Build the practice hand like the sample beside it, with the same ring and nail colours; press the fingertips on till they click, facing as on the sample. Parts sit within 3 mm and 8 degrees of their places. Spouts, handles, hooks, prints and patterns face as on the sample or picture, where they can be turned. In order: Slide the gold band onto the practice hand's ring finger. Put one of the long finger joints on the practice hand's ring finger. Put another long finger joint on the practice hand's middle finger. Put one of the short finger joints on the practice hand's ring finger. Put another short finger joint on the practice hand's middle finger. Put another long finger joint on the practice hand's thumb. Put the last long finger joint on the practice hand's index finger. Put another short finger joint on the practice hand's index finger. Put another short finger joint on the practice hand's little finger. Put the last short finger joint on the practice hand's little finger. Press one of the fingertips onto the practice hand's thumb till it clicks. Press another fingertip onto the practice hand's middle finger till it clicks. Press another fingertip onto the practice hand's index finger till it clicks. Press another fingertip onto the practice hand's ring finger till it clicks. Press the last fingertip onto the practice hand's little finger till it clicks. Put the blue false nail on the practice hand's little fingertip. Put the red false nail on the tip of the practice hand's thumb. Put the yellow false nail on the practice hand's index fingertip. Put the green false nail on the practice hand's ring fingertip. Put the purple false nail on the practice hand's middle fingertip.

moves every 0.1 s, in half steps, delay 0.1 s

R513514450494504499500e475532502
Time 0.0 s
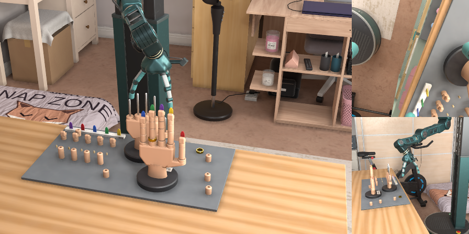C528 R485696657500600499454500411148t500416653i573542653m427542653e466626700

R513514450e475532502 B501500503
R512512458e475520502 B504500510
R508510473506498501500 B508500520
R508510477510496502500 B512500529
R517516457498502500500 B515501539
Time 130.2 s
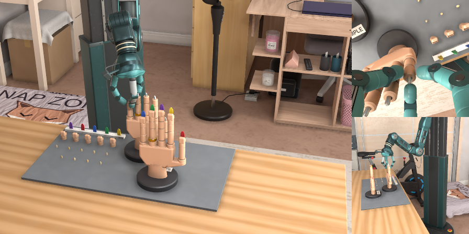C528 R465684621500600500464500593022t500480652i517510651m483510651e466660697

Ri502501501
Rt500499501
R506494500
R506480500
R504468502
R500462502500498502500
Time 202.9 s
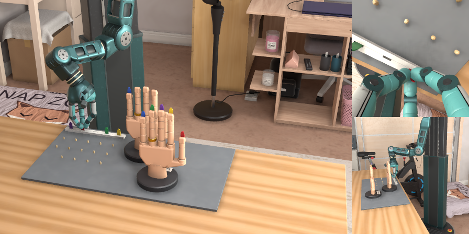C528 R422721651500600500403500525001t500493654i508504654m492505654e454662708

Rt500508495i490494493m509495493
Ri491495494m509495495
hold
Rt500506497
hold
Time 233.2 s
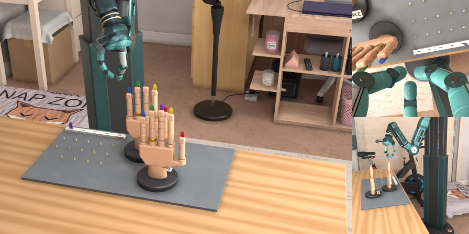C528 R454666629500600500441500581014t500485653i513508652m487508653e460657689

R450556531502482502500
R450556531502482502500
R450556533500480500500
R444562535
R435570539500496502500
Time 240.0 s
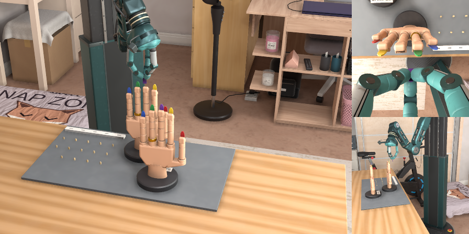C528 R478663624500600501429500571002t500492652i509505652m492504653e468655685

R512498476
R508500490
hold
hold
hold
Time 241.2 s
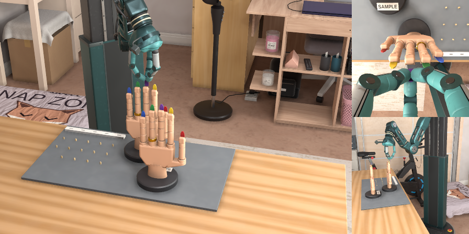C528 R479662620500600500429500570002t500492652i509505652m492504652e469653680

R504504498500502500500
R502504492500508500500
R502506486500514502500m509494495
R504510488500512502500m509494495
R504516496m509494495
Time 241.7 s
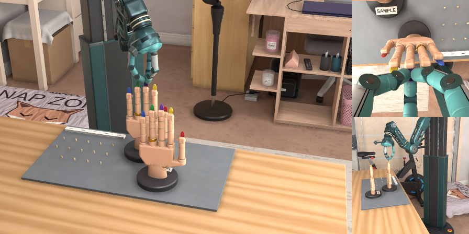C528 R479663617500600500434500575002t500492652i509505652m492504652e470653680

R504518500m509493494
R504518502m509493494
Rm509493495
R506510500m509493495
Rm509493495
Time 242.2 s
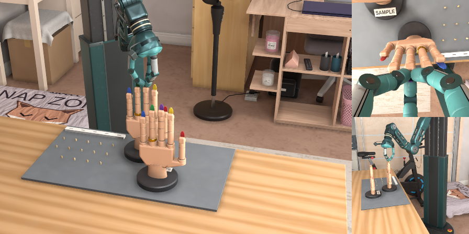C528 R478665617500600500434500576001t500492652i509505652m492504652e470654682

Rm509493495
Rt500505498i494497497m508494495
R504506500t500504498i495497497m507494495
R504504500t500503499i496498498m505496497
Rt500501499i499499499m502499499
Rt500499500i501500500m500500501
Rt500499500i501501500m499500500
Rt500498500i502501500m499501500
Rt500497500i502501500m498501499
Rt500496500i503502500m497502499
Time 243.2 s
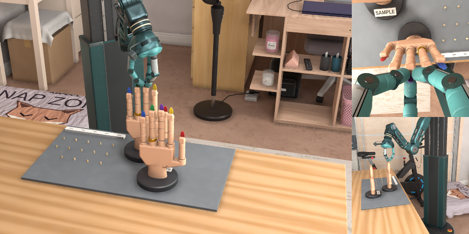C528 R478666617500600500434500575005t500490652i510506652m490506653e470654682

Rt500496500i501501500m498501500
hold
Rm499501500
Ri500500501
Rt500500501i501500501
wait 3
R506488500t500499500
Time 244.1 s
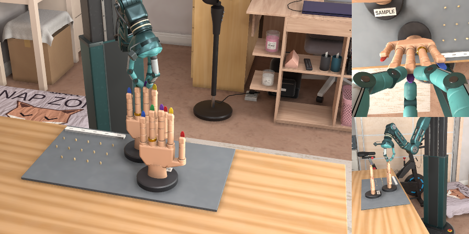C528 R478666617500600500434500575012t500486653i512507653m487507652e470654682

R504474500t500497500i502501500m498501500
R494464504500502500500t500492500i507504500m493504500
R478464508502504500500t500492500i507504500m493504500
R454478513502508500500
R430496519500512502500i503502500
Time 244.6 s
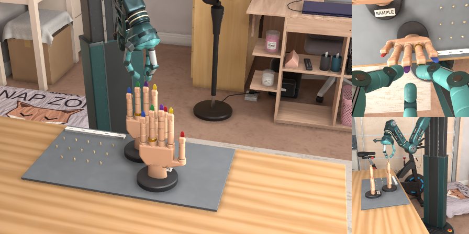C528 R476658618501600500436500576024t500479653i517510652m483510652e469651678

R414510523500516502500
R410518525500518502500
R414522523502516502500
R426520521502514502500
R452514513500510502500
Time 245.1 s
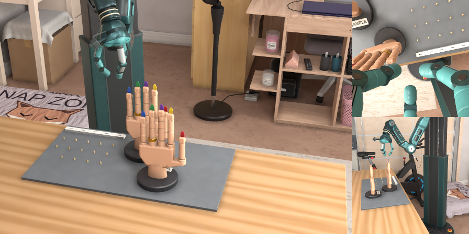C528 R453660623500600500447500585030t500477653i520512652m480511652e458654683

R478510506
R494506502
R500502502502502500500
hold
hold
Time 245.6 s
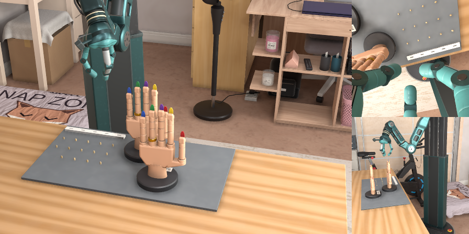C528 R445662626500600500451500587030t500477653i520512652m480511652e455654685

hold
hold
hold
R506502500
hold
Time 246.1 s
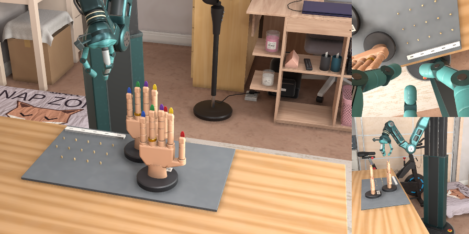C528 R445662626501600501452500587030t500477653i520512652m480511652e455654685

hold
hold
hold
hold
hold
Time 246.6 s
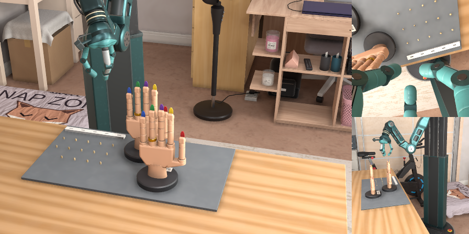C528 R445662625500600501452500587030t500477653i520512652m480511652e455654685

done
